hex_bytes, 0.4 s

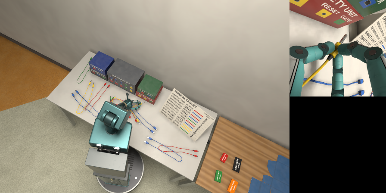R 72 1578 756, 89 38 26, 43 -47 -77, 9, tips 0 -15 152, 8 5 149, -13 7 152. Base. Camera 2449, 7 88 47, 100 -8 0

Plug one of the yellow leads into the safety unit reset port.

8CE8787DA7389447F1FFF800800800800800800800800800800800800
